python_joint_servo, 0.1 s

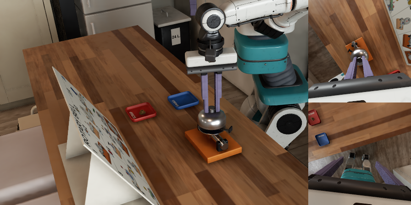R joints 133 10 -86 93 -47 98 -93, 304 20 1166, 0 0 -100, 0 -100 0, 128. L joints 29 127 -36 98 -59 84 82, 267 583 1046, 0 0 -100, 100 10 0, 20. Torso joints 337. Base. Camera 310 1528 1616, 11 -86 -50, -99 -7 -9
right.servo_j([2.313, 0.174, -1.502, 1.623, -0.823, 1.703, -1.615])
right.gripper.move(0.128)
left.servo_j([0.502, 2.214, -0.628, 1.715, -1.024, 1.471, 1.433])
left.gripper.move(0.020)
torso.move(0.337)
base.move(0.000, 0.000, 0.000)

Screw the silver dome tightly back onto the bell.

right.servo_j([2.314, 0.175, -1.502, 1.623, -0.822, 1.704, -1.614])
left.servo_j([0.585, 2.152, -0.624, 1.719, -1.093, 1.543, 1.012])
left.gripper.move(0.000)
